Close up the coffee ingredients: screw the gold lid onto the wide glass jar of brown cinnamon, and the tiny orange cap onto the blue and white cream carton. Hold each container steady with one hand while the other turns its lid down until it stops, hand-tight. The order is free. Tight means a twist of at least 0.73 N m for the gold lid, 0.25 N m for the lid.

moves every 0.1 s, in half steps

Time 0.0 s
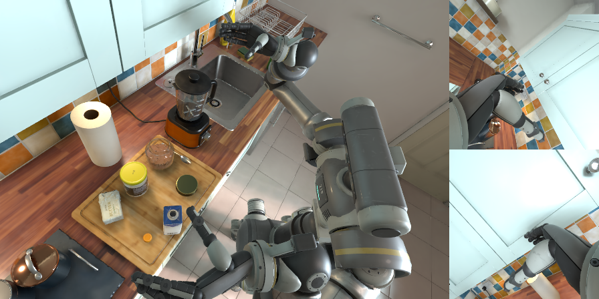C553 R521576383422505438438485577081t513490603i518589604m503590605r489590602l476588586e581640441 L498584268417493555555494583080t513510603i518411604m503411605r489410602l476412586e554649217

hold
Lt500501500i500498500
Lt500507497i500492496m500495498r500498499
Lt500514493i500488493m500490494r500492496l499496497
Lt499517489i500483489m500482488r500488493l499491493
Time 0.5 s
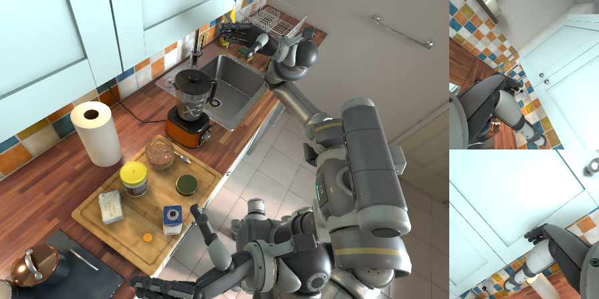C553 R521576383422505438438485577081t513490603i518589604m503590605r489590602l476588586e581640441 L498584268417493555555494583080t513519600i518405602m503404602r489405600l476411585e554649217

Lt500515488i500484488m500487490r500482487l498485486
Lt499508492m500491493r500487490
Lt501504496i500493493m500494495l499491491
Lt500502498i500497496r500496497
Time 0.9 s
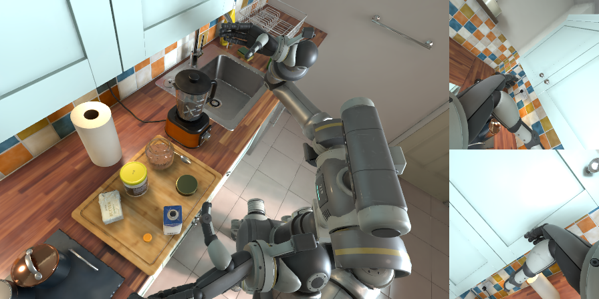C553 R521576383422505438438485577081t513490603i518589604m503590605r489590602l476588586e581640441 L498584268417493555555494583080t512530590i518391591m503391592r489391589l475399575e554649217

Ll499497497
Rt500499500i500502500 Lt500501499l499497496
Rt500493497i500508496m500505498r500502499 Ll499497496
Rt498486492i500515491m500512493r500508496l500504497 Ll499497497
Rt500483489i500518489m500517489r500515490l499508494
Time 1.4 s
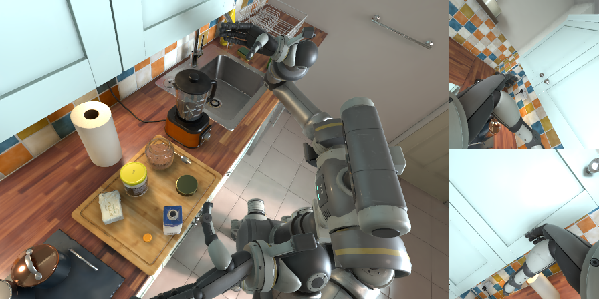C553 R521576383422505438438485577081t512484601i518594602m503594603r489592601l476588585e581640441 L498584268417493555555494583080t513531589i518390590m503389591r489389588l475396572e554649217

Rt498485489i500516488m500516488r500516489l498515487
Rt499491492i500509492m500511491l498513488
Ri500506493r500508493l498512488
Ri500503496
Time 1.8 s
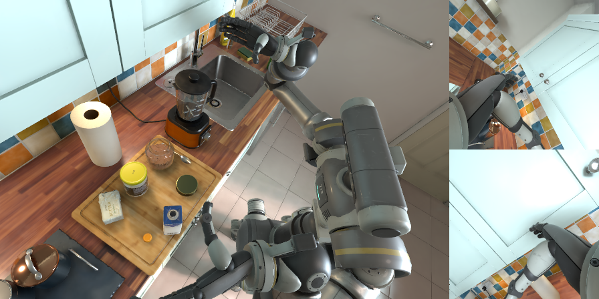C553 R521576383422505438438485577081t511469590i518608592m503610591r489608590l475602573e581640441 L498584268417493555555494583080t513531589i518390590m503389591r489389588l474395569e554649217

Rt502500499i500499500m500500501r500501500l500502498 Lr500501501
R500506498502500498500t502503503i500493506m500496504r500495505l502496505 L500502502t500498502r500503502l501502503
R497514494505498495500t502507506i500490508m500492506r500491508l502493508 L499508506498500498500t500493505i500504503m500503501
R494532487511498492500t501510508i500488508m500489507r500488508l502490510 L499518514497500496500t500499501i500501501m500502501l501501501
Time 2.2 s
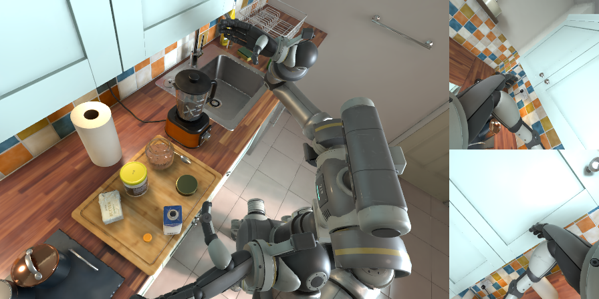C553 R521577383422506438438485577081t512470590i518606593m503609593r489608591l475603573e581640442 L498584268417493555555494583080t513531590i518390590m503389591r489390589l474395571e554649217

R490552477516496485500t500510507i500494504m500489508r500494504l501495504 L498526523495500495500t500496503i500503502l500501501
R486572470521496480500t500507505i500495504m500495504r500494504l500495504 L495534531495500493500t500486508i500508504m500504502
R484584466524494477500t500505503i500497502m500496503 L494540536492502491500t500501500i500499500m500499500
R483590464528494475500t500503502l500498502 L495544538492502491500t500494504i500503503m500502502
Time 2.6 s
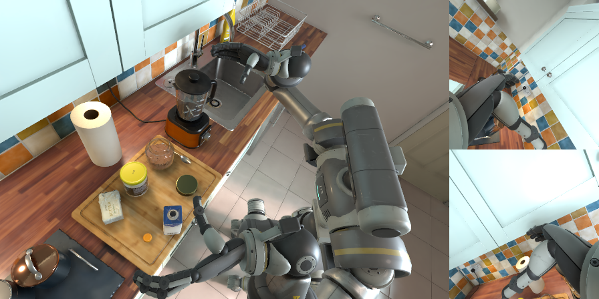C553 R518593377426526438433483572081t513482599i518597600m503598601r489598598l476594581e581642442 L497591274417500555555495583080t513521597i518397594m503393592r489392590l475398574e552651219

R483590462528494475500t501514504i500488504m500491502 L497546539492500491500t500508495i500496499m500499501
R483590462528494473500t500497498i501500500m500499501 L497546539492500491500i500499499e489506516
R483590462528494473500t500498499i500502499 L495544540492500489500e490504514
R483590460528494475500t500506501i500498500m500499500 L495544538492500489500
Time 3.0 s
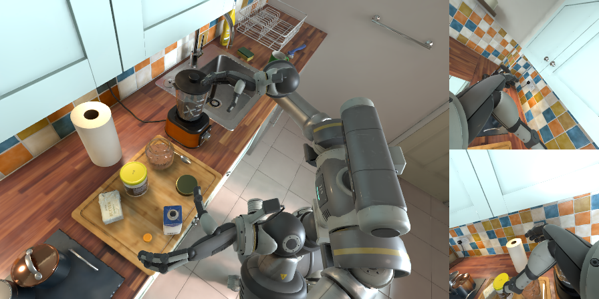C553 R515613369436552443427482566081t513484600i518593602m503595602r489596599l476593582e577644439 L496601282417509555555496583080t513528593i518393592m503392593r489392590l475398574e550653223

R483590460526494475500t500524505i499488503m500493501 L497544539492502491500
R481592461526494475500t500498499i500502499m500501499 L495546540492502491500
R479590461528494475500m500504499 L495544540492500491500
R481590461528494475500t500485496m500505499 L495544538492500489500
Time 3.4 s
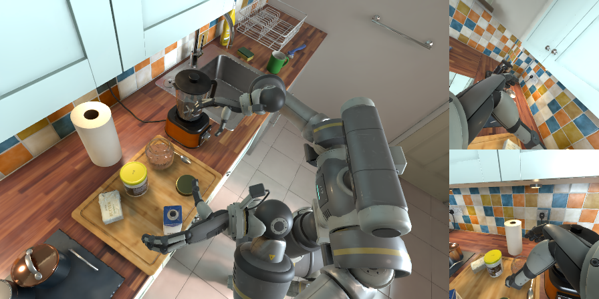C553 R512631362448570451421484560081t513494603i517589603m503592603r489596599l476593582e570647434 L495610290418516555555497583080t513528592i518393592m503392593r489392590l475398574e547656228

R483590460528494475500 L497544537490502490500e487508521
R483592460528494475500i500501500 L495546538492502491500e489508520
R481592461528494475500e463504462 L495544540492500491500
R481590461526496475500e465494462 L495544540492500491500
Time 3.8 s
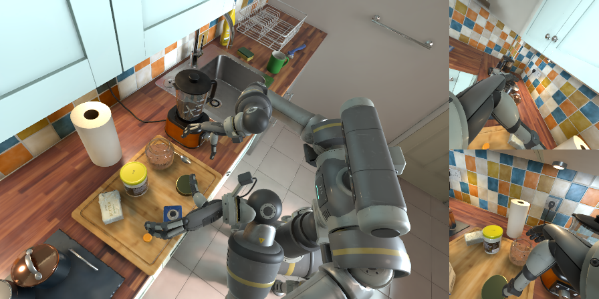C553 R508653353468589468416488552081t513484600i518595601m503595602r489596599l476593582e562650426 L494621299420526554555498583080t513528592i518393592m503392593r489392590l475398574e544658233

R483590460526496475500e464486458 L497544539492500491500
R483592460528494475500e463490454 L495546538492502489500
R481594463528494473500e463488452 L495546538492502489500
R484590470524494475500e467492455 L495542538492500491500
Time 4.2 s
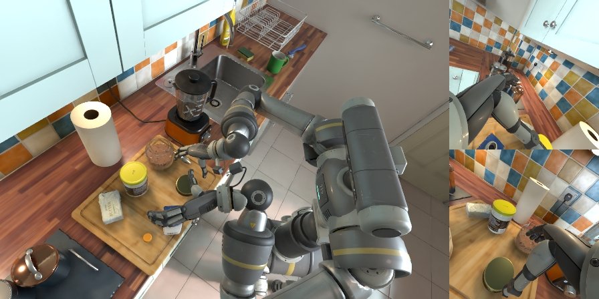C553 R505674346487598486412495547081t513484600i518595601m503596602r489596599l476593582e554647416 L493631307423535553556499583080t513528592i518393592m503392593r489392590l475398574e542661239

R490580479523494480500 L496536533493500493500
R496562487518496485500 L499526527495500495500
R497542492510498490500 L499518516497500496500
R500522498505500495500 L499510508
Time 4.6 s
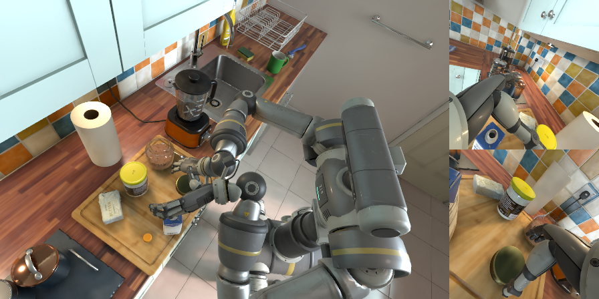C553 R504687343499600499410499544081t513484600i518595601m503596602r489596599l476593582e550649409 L493637313424540551556500583080t513528592i518393592m503392593r489392590l475398574e541662244

R500508502502500498500
hold
hold
R500500500r500498501
R502508498t500502501i500499501l500499501
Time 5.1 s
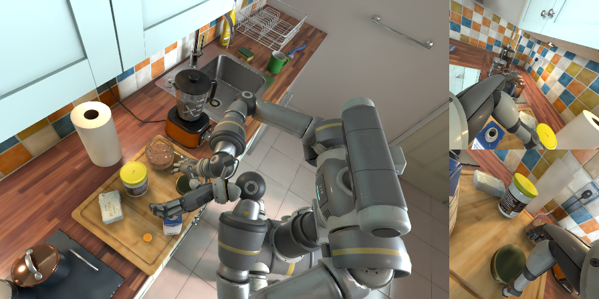C553 R504688343500600500410500544081t513484600i518595601m503596602r489596599l476593582e550649409 L493638313424540551556500583080t513528592i518393592m503392593r489392590l475398574e541663244

R504518497t500509503i500495502m500498501
R504528497t500502501i500498501m500499501
R502532498t500499500m500499501
R502532498
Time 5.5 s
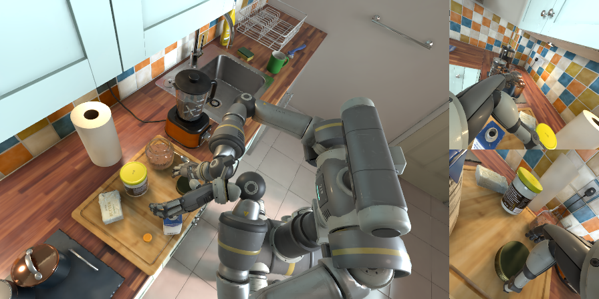C553 R504694342500600500410500544081t513487602i518593602m503594603r490594600l476592583e550652408 L493638313424540551556500583080t513528592i518393592m503392593r489392590l475398574e541663244

R500528500t500499500i500499501m500498501r500498501l500495503
R500522500t500504502i500496502m500495502r500494502l500493505
R500518500t500507503i500492503m500492502r500491502l500494504
Rt500510503i500490503m500490502r500490501l500498502
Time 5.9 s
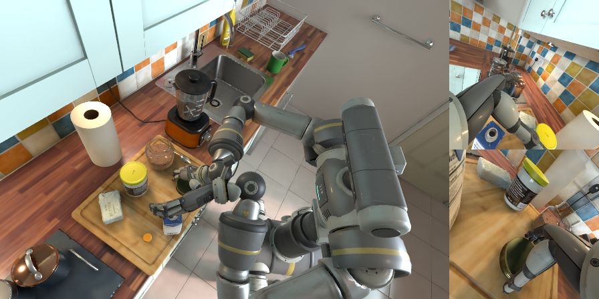C553 R504699342500600500410500544081t513488603i518589604m503590604r490589602l476587587e550654408 L493638313424540551556500583080t513528592i518393592m503392593r489392590l475398574e541663244

R500502500t500505502i500498501m500501500r500497500l500499501
Rt500522504i500490503m500495501r500497500l500497502
Rt500495498i500499500m500497500r500498500l500498501
R500500500t500507501i500491502r500495500l500496502
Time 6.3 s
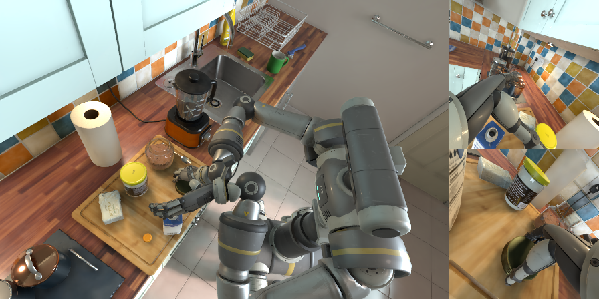C553 R504699342500600500410500544078t513496605i518586605m503585605r490584602l476583588e550654408 L493638313424540551556500583080t513528592i518393592m503392593r489392590l475398574e541663244

Rt501527501i499479502m500492500
Rt501539500i499480501m500491500
Ri499482501m500493500
Rt502540499i499479499m500489499r500493501l500497501
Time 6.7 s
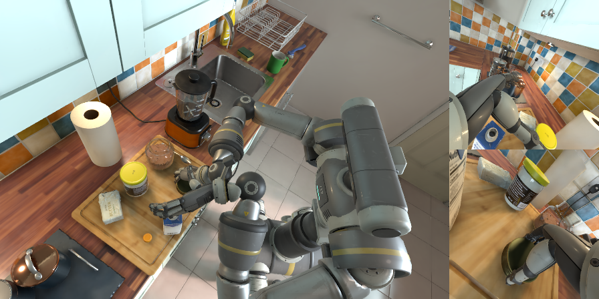C553 R504699342500600500410500544072t513497605i518581606m503583605r489582602l476581590e550654408 L493638313424540551556500583080t513528592i518393592m503392593r489392590l475398574e541663244

Rt502539498i499479499m501486499
R500500500t501535500i499480500m501486500
R500494500t500529501i499485500m501489500r501494501
R500484500500498502500t499523502i499489501m501492501
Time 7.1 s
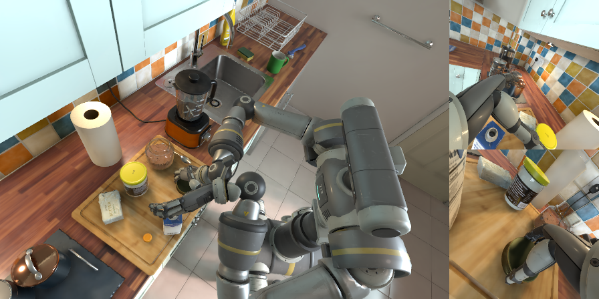C553 R504698342500600500410500544072t514497605i518580606m503583605r489580602l477575592e550654408 L493638313424540551556500583080t513528592i518393592m503392593r489392590l475398574e541663244

R499464504501498504500t499519502i499491501r501496500
R500448512501498506500t499517502r501497500
R500434524499496508500t499519502
R499424537499496508500t499523502i499488501m500491500r501496500
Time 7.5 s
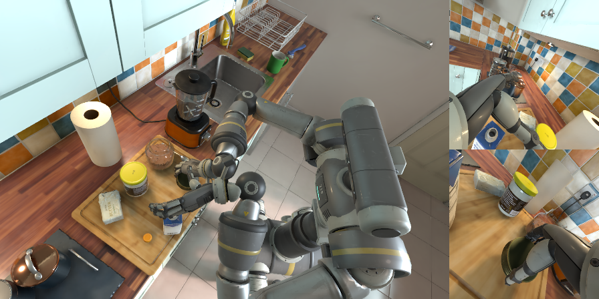C553 R504688345496600500409496542073t513496605i518581606m503583605r489581602l477575592e551649411 L493638313424540551556500583080t513528592i518393592m503392593r489392590l475398574e541663244

R497420549499496508500t499524502i499487501m500490500
R492422554501498508500t499525502
R477432553m501490500r501495501
R460446548500504500500t499524502i498487501
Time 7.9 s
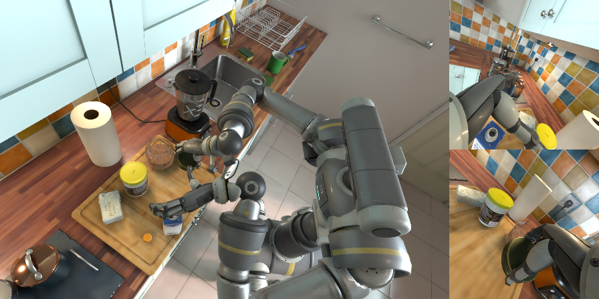C553 R503673354490600500409491540073t513496605i518581606m503583605r489581602l477575592e556641420 L493638313424540551556500583080t513528592i518393592m503392593r489392590l475398574e541663244

R438464542499508494500 L496500509
R421476537499512492500t499526502r501496500 L494500521
R418484529500514490500 L493510540
R425490524500512490500 L491524552e489504543
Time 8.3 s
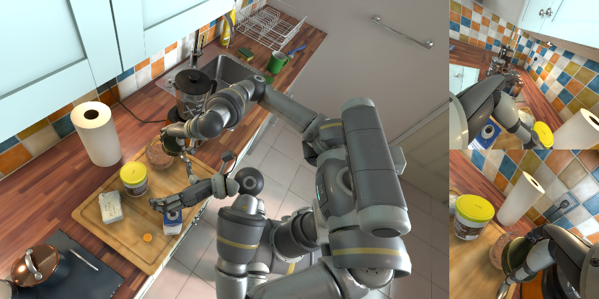C553 R487666364496600500412496548073t513496605i518581605m503583605r489581602l477576591e554637417 L492639318424540551556500583080t513528592i518393592m503392593r489392590l475398574e539663248

R446494516499508492500t499527501i499486501r501495500 L492544567e490514548
R467496510499506496500t499528501i499485501m501489500 L495560572e495524554
R487500504t499529501 L497572576e502532555
R496500501t499527501r501494501 L497576574e506534554
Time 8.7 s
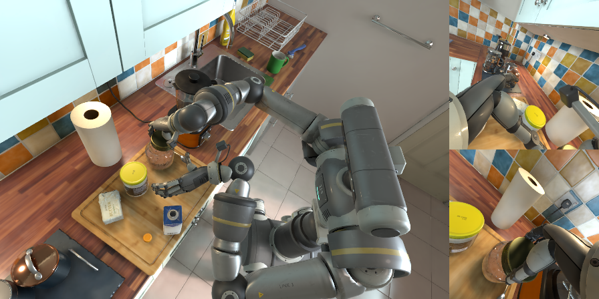C553 R479665366500600500414500552072t513497605i518581606m503583605r489581602l477576591e551636413 L490648331424541551556500583080t513528592i518393592m503392593r489392590l475398574e538667259

Rt499525501i498486501 L497576574e506534556
Rt499524502i498487501m501490500 L495578574e508532557
Rt499523502r502496500 L495576574e512530557
Rt499522502i499488501 L499574571e515528558
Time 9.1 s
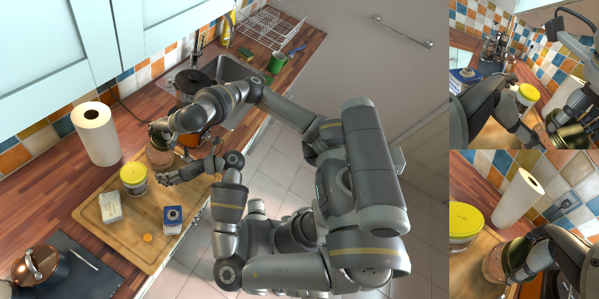C553 R479665366500600500414500552073t513496605i518580606m503583605r489581602l477576591e551636413 L489667348424541551556500583080t513528592i518393592m503392593r489392590l475398574e540674272

L500568565e514524554
Rt499525502i499487501 L496560556
L497542539
L500526524
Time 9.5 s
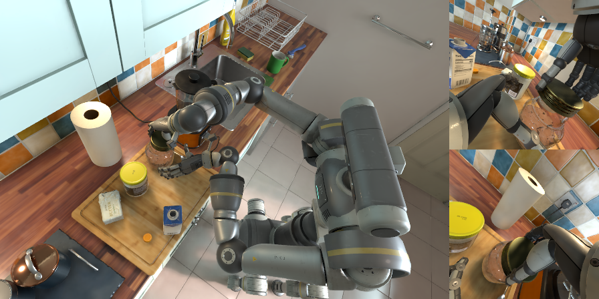C553 R479665366500600500414500552073t513496605i518580606m503583605r490581602l477577591e551636413 L489679360424540551556500583080t513528592i518393592m503392593r489392590l475398574e543679282

L502512510
hold
L498500500
hold
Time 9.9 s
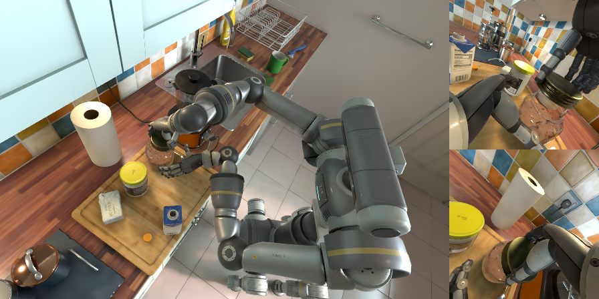C553 R479665366500600500414500552073t513496605i518580606m503583605r490581602l477577591e551636413 L489681362424540551556500583080t513528592i518393592m503392593r489392590l475398574e544679283

L498500502
L489506508
L478512514
L469518522e498490521
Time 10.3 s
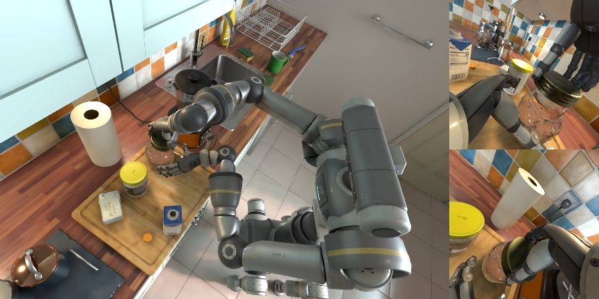C553 R479665366500600500414500552073t513496605i518580606m503583605r490581602l477577591e551636413 L487682363424540551556500583080t513528592i518393592m503392593r489392590l475398574e544679285

L464522527e494478523
L466518524e492474522
L475514519e495482519
Rt501525502i498487501r501495501 L482512511
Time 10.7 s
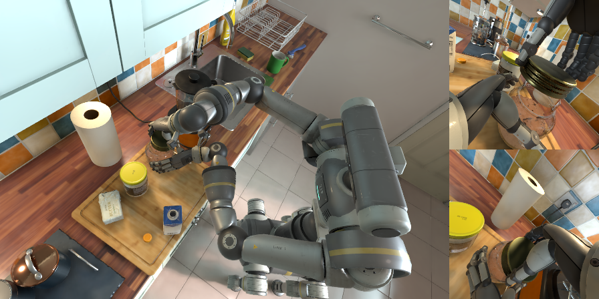C553 R479665366500600500414500552073t513496605i518580606m503583605r490581602l477577591e551636413 L480686368424540551556500583080t513528592i518393592m503392593r489392590l475398574e543675290

L487508508
L493504505
hold
Rr501496500
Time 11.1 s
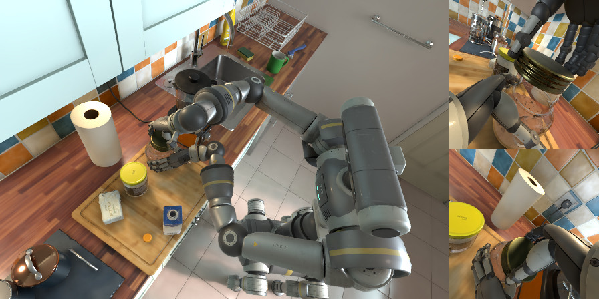C553 R479665366500600500414500552073t513496605i518580606m503583605r490581603l477577591e551636413 L478687370424540551556500583080t513528592i518393592m503392593r489392590l475398574e543675291

Lt500499502i500500501m500502502r500502501l501502502
Lt500495504i500504503m500506504r500505504l501505505
Lt500491506i500508506m500509506r500508506
Lt500489506i500510507m500506504r500510508l500505504
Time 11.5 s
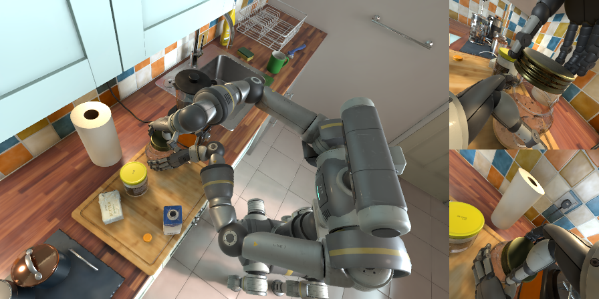C553 R479665366500600500414500552073t513496605i518580606m503583605r490581602l477577591e551636413 L478687370424540551556500583080t513525595i518396595m503397597r489396593l476403579e543675291

Lt500495504i500504503m500505503r500505503l500504503
Rt499524502 Lt500505496i500504503m500505503r500505503
Lt500501498i500503501m500501500r500504502
Lt500499499r500503502
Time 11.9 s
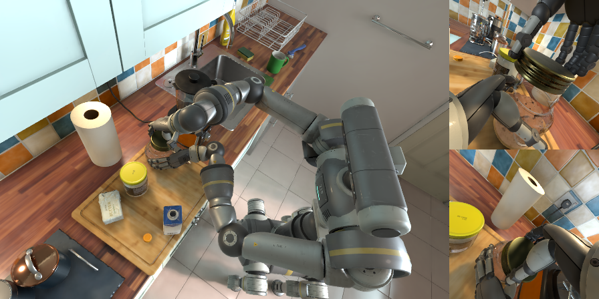C553 R479665366500600500414500552073t513496605i518580606m503583605r490581602l477577591e551636413 L478687369424540551556500583080t513524595i518401599m503402600r489403598l477409584e543675291

L500500500t500494503i500504502m500501500r500503502l499500500
hold
Lt500495503i500505503m500503502r500503502
Lt500493503i499507503m500504502r500503502l500501501
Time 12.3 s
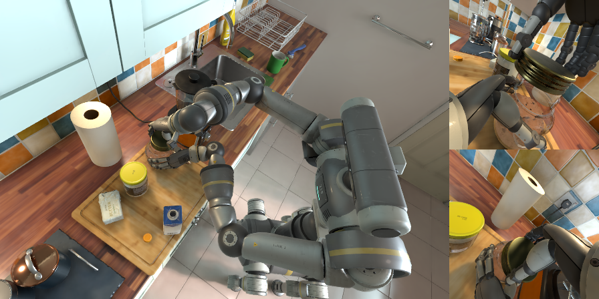C553 R479665366500600500414500552073t513496605i518580606m503583605r490581602l477577591e551636413 L478687369424540551556500583080t513518599i518403600m503403600r490406600l477411585e543675291

Lt500492503i499508503m500505502r500504502l500501501
Lt500491503i499509503m500505502r500504501l500502501
Lt500489504i500510504m500505503
Lt500488503i500511504m500506502r500503501
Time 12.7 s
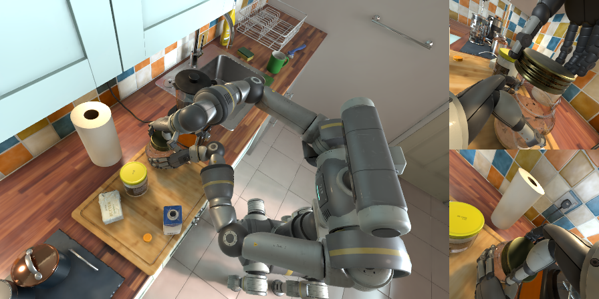C553 R479665366500600500414500552073t513496605i518580606m503583605r490581602l477577591e551636413 L478687369424540551556500583080t513516600i518405601m503406602r490408601l477413586e543675291

R492504503503500493500 Lt500486504r500502501
R481510506505500485500 Lt500488503i500510503m500505501
R475516507507500481500 Lt500494502i499507503m500504501
R475520509509500482500 Lt500497501i499506503m500503501
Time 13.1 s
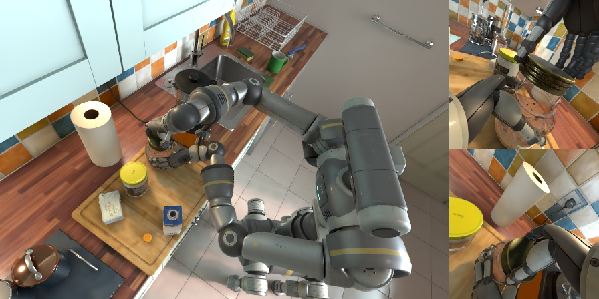C553 R476667367509600503415506552073t513496605i518580606m503583605r490581602l477577591e549635409 L478687370424540551556500583080t513515601i519405601m503406603r490408601l477413586e543675291

R483518505509500482500 Lt499499500i499505502m500502501
R488516500507500481500 Lt499500499i499504501
R496510499503500485500 Lt499500499m500501500
R504506501503500493500 Lt500500499
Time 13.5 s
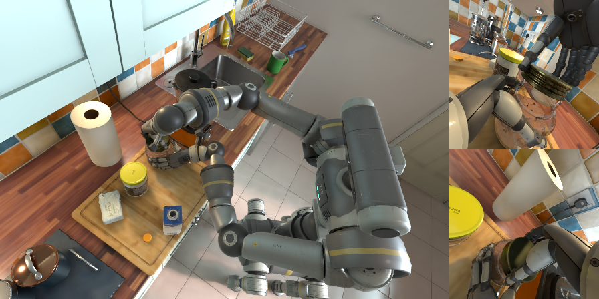C553 R474670368522597508416515552073t513496605i518580606m503583605r490581602l477577591e546635402 L478687369424540551556500583080t513518599i518406602m504407604r490409602l477413586e543675291

R511502504 Li499502501
R513502504500500502500
R511504502497500507500 L500500500t501500500i500501500m500501500r499500500
R510506500494500513500t499525502i498485501m501488501r501495501
